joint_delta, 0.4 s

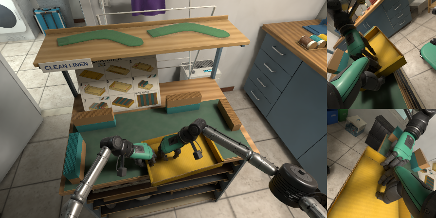R joints 71 11 -68 59 86 -65 -48, 562 53 890, 1 -2 -100, 9 100 -2, 23, tips 13 25 125, 21 61 125, 4 65 125, -12 65 121, -27 67 109. L joints 72 42 -72 72 106 -69 -64, 547 164 891, -1 0 -100, -8 100 0, 4, tips 17 -46 120, 21 -64 125, 4 -65 125, -13 -65 121, -28 -88 110. Torso joints 278. Base. Camera 183 163 1643, 66 -14 -74, -20 -98 1

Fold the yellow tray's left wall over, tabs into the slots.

R492498499495500507495485t504508499i500503501m500500500r500501500l500500500 L508497500507495497521497t500501500i500499500m500499500r500499500l500500500
